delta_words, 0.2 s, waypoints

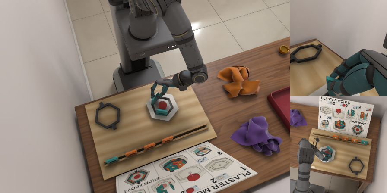R 39 791 348, -43 70 -57, -78 3 62, 5, tips 13 30 105, 18 47 106, 3 48 105. Base. Camera 870, -1 91 41, 100 1 0

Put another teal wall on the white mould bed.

R down 6 near 1 close 5t501508498i500495498m501496499 B501500500
